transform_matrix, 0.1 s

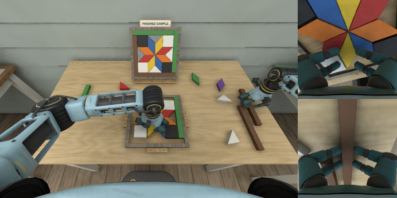R 480 -533 -1, 0 -1 -100, -4 -100 1, 20, tips 19 -18 110, 19 19 110, -19 18 110, -19 -18 110. L 350 -15 26, 0 0 -100, -39 -92 0, 29, tips 19 23 109, 19 -22 109, -19 -23 109, -19 24 109. Base. Head 0 55. Camera 126 -2 568, 57 0 -82, 0 -100 0
right matrix: 0.999 -0.036 -0.002 0.480 -0.037 -0.999 -0.005 -0.533 -0.001 0.005 -1.000 -0.001; gripper: 0.020; thumb: 0.019 -0.018 0.110; index: 0.019 0.019 0.110; middle: -0.019 0.018 0.110; ring: -0.019 -0.018 0.110
left matrix: 0.922 -0.387 0.005 0.350 -0.387 -0.922 0.000 -0.015 0.004 -0.001 -1.000 0.026; gripper: 0.029; thumb: 0.019 0.023 0.109; index: 0.019 -0.022 0.109; middle: -0.019 -0.023 0.109; ring: -0.019 0.024 0.109
base: 0.000 0.000 0.000
head: 0.000 0.960

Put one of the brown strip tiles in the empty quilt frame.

right matrix: 0.999 -0.037 -0.002 0.480 -0.037 -0.999 -0.005 -0.534 -0.001 0.005 -1.000 0.006; gripper: 0.004; thumb: 0.019 -0.014 0.107; index: 0.019 0.012 0.105; middle: -0.019 0.011 0.105; ring: -0.019 -0.012 0.106
left matrix: 0.929 -0.371 0.004 0.358 -0.371 -0.929 0.001 0.002 0.003 -0.002 -1.000 0.041; gripper: 0.032; index: 0.019 -0.024 0.109; middle: -0.019 -0.025 0.109; ring: -0.019 0.025 0.109
